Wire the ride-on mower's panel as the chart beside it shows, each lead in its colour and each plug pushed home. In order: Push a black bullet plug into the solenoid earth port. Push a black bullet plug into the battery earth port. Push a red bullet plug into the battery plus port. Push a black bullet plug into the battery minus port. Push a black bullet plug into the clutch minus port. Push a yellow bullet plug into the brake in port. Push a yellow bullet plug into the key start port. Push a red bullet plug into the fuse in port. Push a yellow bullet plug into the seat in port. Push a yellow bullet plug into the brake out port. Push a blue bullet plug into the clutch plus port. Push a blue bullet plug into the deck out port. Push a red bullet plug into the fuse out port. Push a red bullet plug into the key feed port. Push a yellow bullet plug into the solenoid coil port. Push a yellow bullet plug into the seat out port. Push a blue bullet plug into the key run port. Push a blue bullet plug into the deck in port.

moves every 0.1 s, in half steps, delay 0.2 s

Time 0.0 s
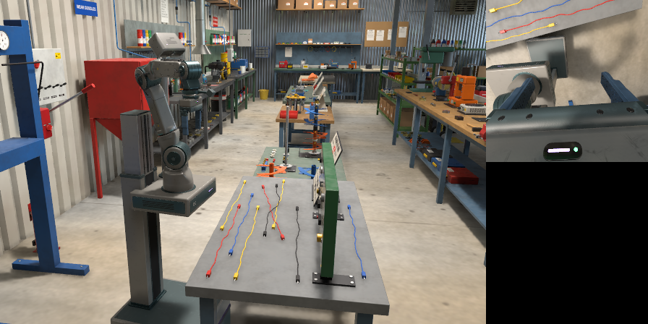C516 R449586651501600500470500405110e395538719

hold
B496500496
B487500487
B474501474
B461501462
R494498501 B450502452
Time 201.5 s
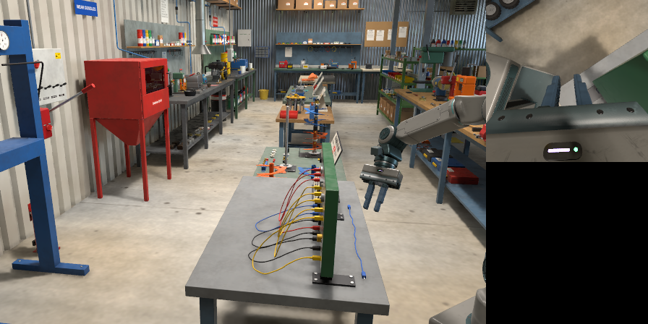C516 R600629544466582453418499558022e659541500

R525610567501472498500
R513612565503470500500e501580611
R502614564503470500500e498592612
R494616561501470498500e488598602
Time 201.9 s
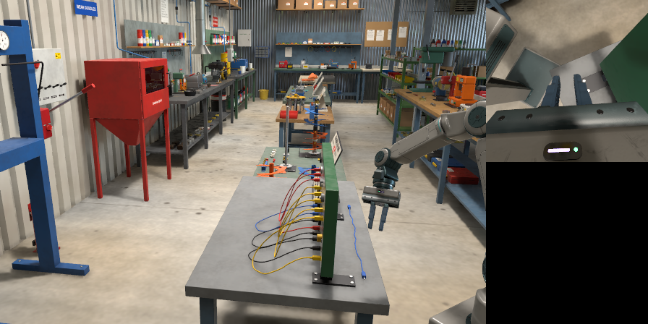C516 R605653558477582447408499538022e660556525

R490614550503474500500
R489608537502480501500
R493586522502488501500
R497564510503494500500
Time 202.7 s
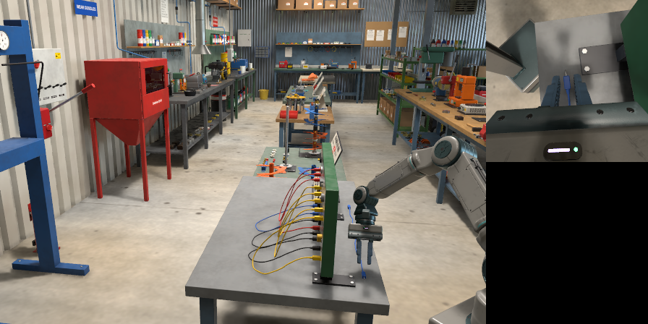C516 R603683569488582445402499520022e655582547

hold
R501516498500496500500
R501532498500494500500
R501542498500494500500
R500542500
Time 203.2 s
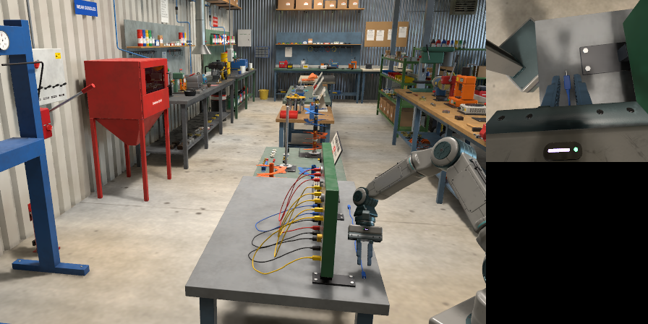C516 R603688568490582444401499517022e654584549

R500534500
R500520500
R501510498
hold
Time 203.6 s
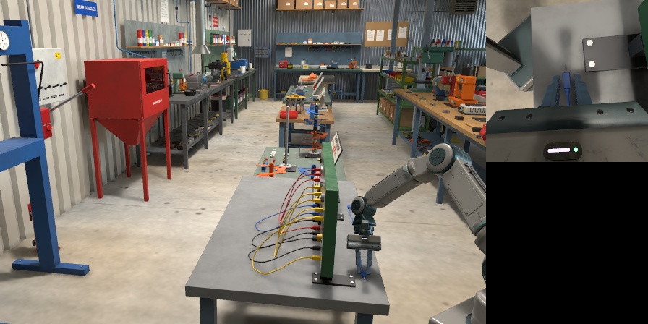C516 R604694568490582444401499516022e653589551

hold
R500500500501500498478
hold
hold
hold
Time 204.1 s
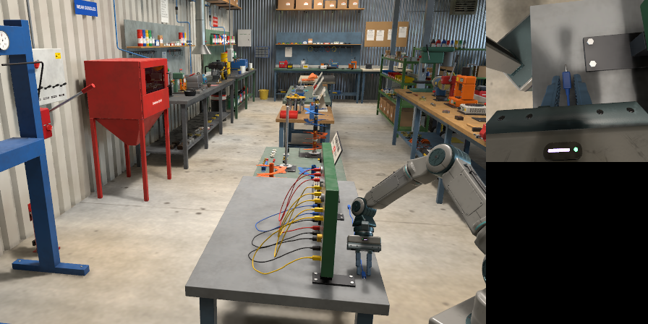C516 R604694568491582444401500516012e653588551

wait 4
R500502500
hold
hold
R502486501
R500464503500502500500
R498432503497508500500
R495406506494514501500
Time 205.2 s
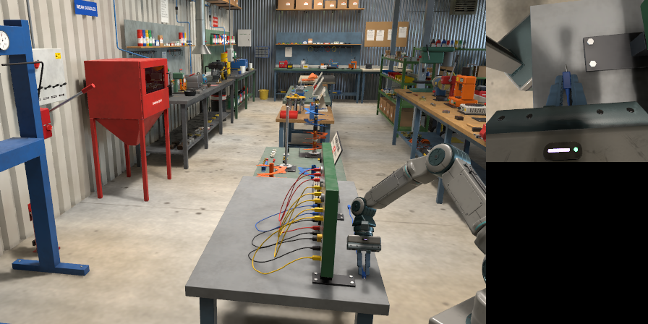C516 R604692569491583444401500516012e653586550

R494386511493522502500
R492376514489530504500
R492372517488536506500
R490372520485540506500
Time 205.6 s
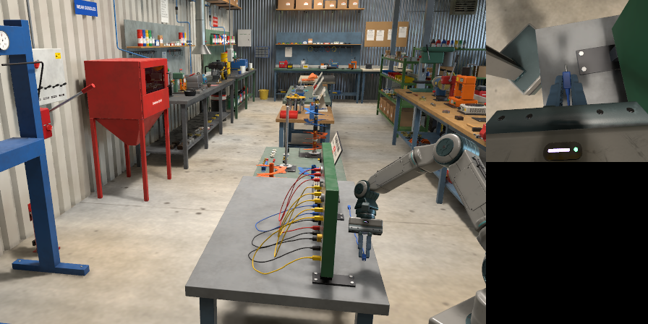C516 R603671570482580443404499529012e657575543

R487372520487546508500
R486372522486548509500
R487372523487550510500
R486376525488550513500e529458455
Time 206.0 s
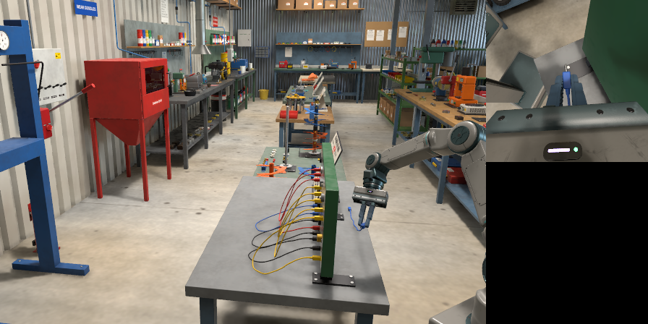C516 R600640575458573446421499561012e663565535

R486378522488550513500e528458451
R486382522489552514500
R484384521492552514500
R484384521494550515500
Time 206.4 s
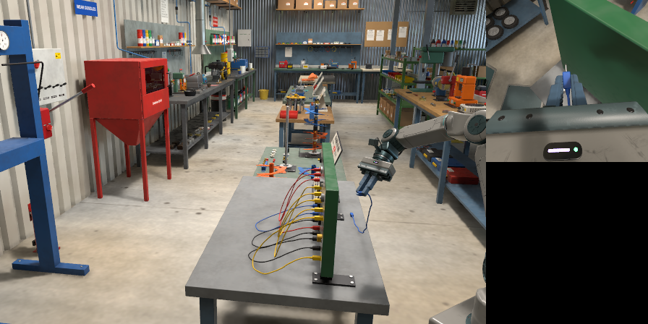C516 R597614580433564461449499586012e668555524

R484384521495550516500
R484384521496552515500
R485382516498552516500
R485380516499550514500
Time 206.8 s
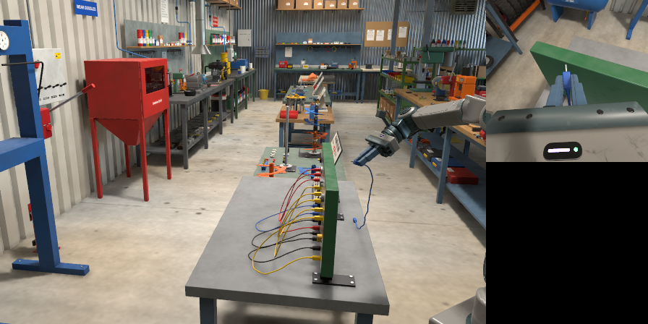C516 R594592584418556484480499598012e667545508

R485378516502550514500
R485382514502548514500
R485398506502538511500
R489420504502526507500
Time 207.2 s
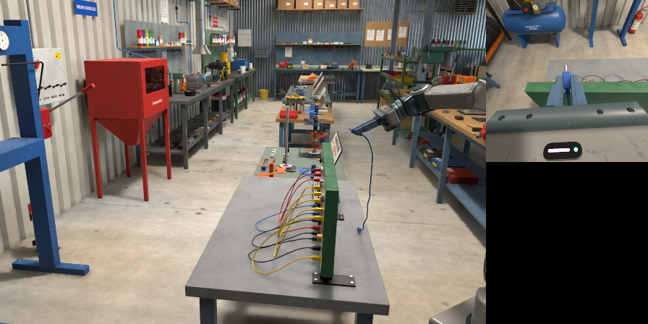C516 R591566588413546516517499598012e662538491

R496444505502514504500
R499458502
R500462500
R500464500
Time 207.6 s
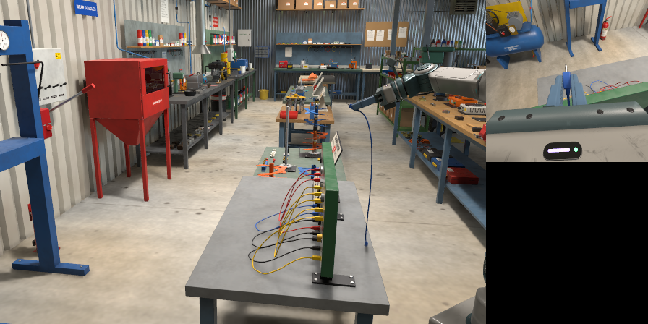C516 R589550588415542531534499594012e659537485

R500464500
R500464500
R501462498
R499462494
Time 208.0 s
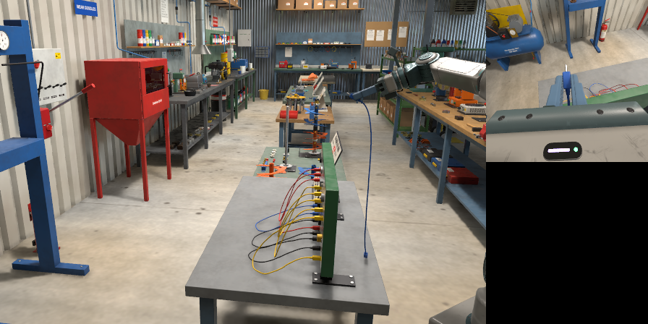C516 R589542588415542531533499594012e659537487

R495468471
R487472445
R481476420
R474482405
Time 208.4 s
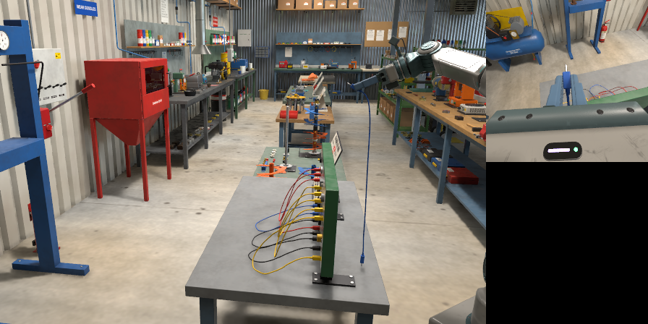C516 R589535584415542531533499594012e658536483

R469486396
R464488392
R460490391e468506403
R457490395e469512409
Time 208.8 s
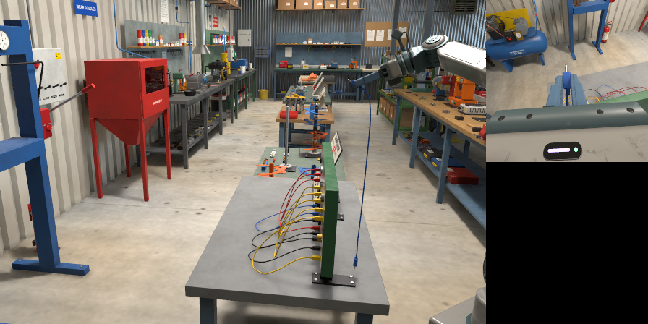C516 R582531561415542531534499594012e652535462

R451492395e473516414
R449492396e479518419
R443492399e481520425
R441492402e482522434
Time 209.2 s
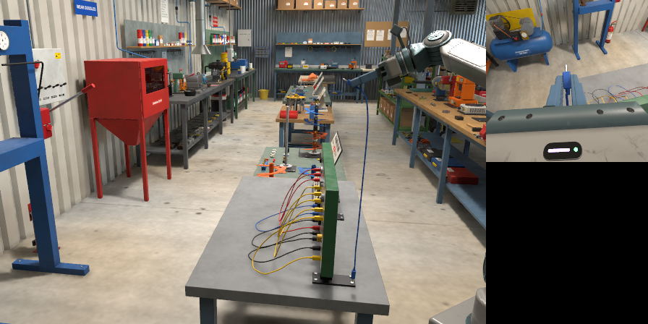C516 R573529541414542531534499594012e647538442

R437492404e482524441
R433490406e482522448
R428490410e479522454
R425490413e478520463
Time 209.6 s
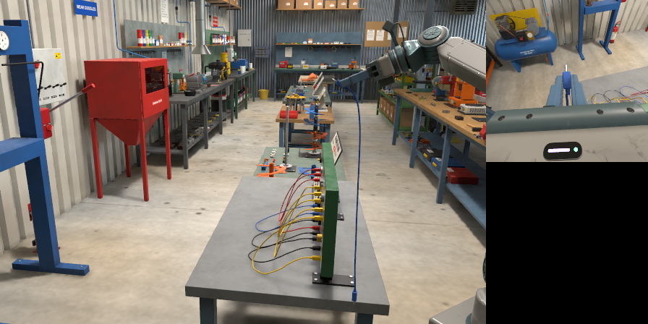C516 R560528520415542531533499594012e643543429

R420490417500498500500e475520471
R418488423e469518479
R421490432e465516486
R431492442e467514490
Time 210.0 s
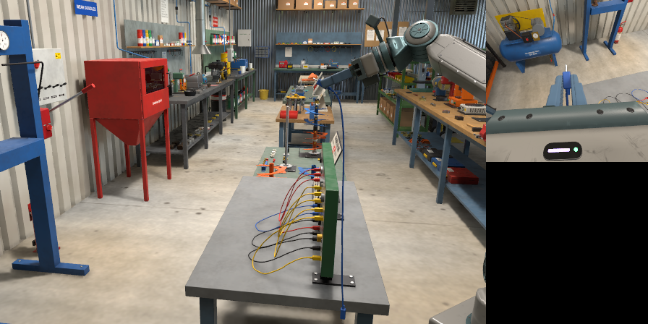C516 R544526501414542530533499594012e637547422

R453494462
R475496481
R484496491
R486496492
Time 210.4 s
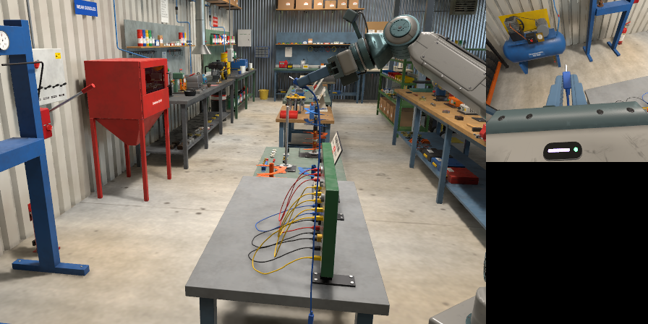C516 R530524491414542530533499594012e632549421

R484498491
R486498489
R486496489
R486498489
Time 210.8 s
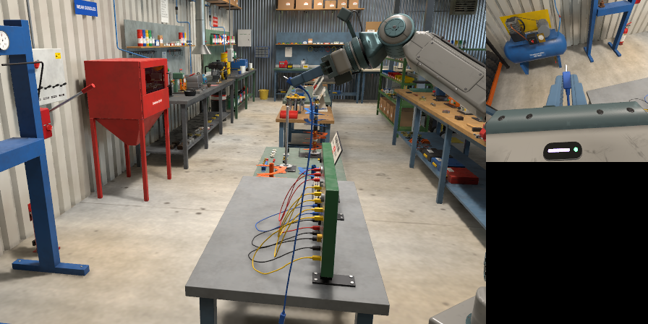C516 R528524489414542530533499595012e630550422

R491500496
hold
hold
hold
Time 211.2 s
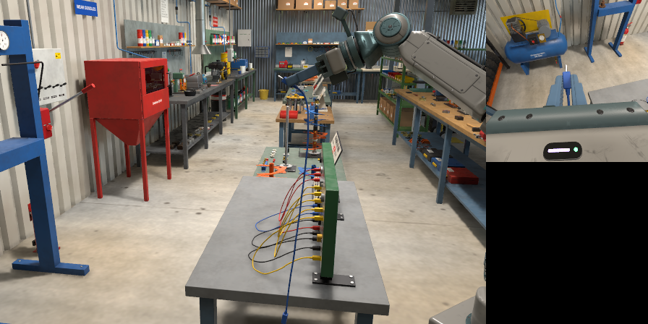C516 R525523487414542530533499595012e629550422

hold
hold
B503500498
B509500496
